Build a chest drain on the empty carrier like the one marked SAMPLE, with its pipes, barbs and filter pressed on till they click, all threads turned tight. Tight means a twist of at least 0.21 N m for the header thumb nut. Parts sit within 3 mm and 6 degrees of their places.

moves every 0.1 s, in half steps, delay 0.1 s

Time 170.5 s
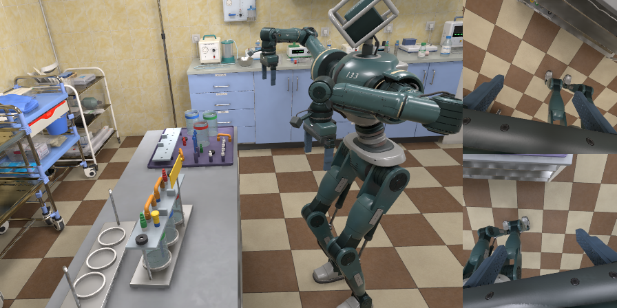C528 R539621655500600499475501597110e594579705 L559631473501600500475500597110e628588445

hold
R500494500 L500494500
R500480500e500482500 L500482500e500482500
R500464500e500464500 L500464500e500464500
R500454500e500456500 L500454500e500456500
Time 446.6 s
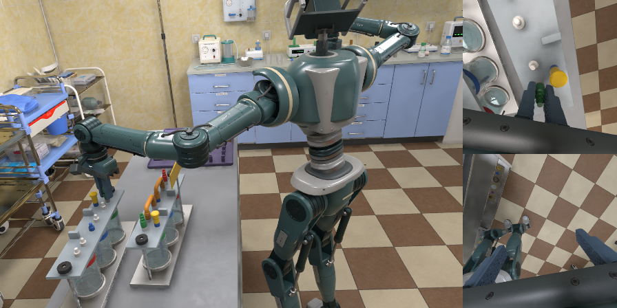C528 R606606638499600500578501563110e673568610 L400648460501600500413501550015e471599439

L500528500
L500534502
L500536502
L500534500
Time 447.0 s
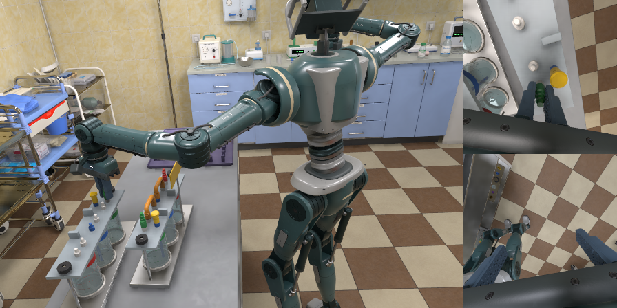C528 R606606638499600500578501563110e673568610 L400648460500600499413500550015e471599439

L500522500
L500510500
L500508502
hold
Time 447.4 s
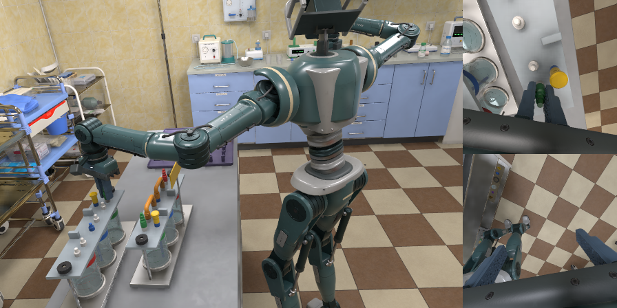C528 R606606638499600500578501563110e673568610 L400648460501600499413501550015e471600439

hold
hold
L500502502
L500498502
hold
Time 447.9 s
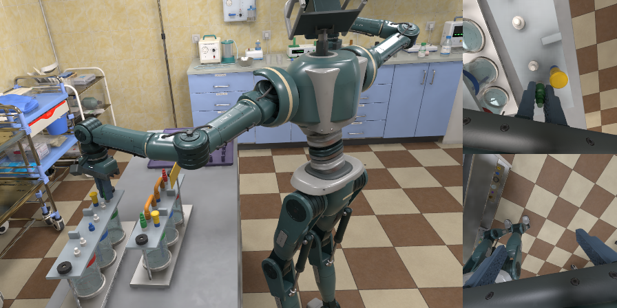C528 R605606638499600500578501563110e673568610 L400648460501600499413501550015e471600439

hold
hold
L500496502
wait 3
Le500486498
Le496476498
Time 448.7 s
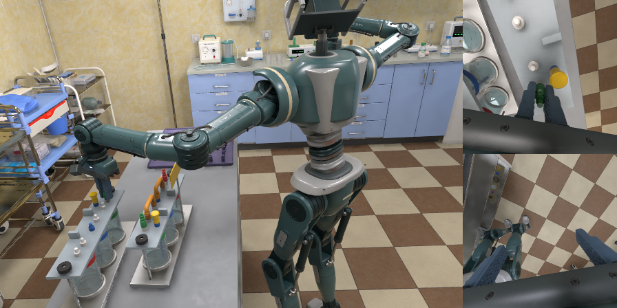C528 R605606638499600500578501563110e673568610 L400648460501600500413501550015e471599439

Le498476498
Le498476498
L500498502e500476498
Le496478500
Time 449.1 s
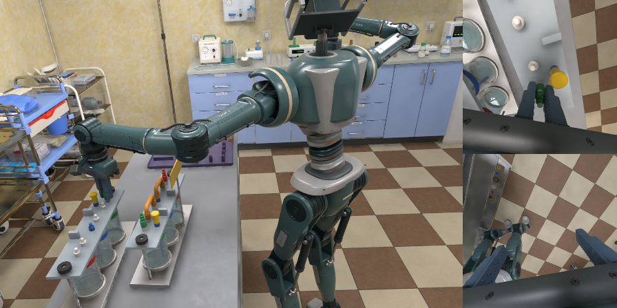C528 R605606638499600500578501563110e673568610 L400648460501600499413501550015e471593438

Le496478500
Le498480498
Re500500500 Le498480502
Le500480504
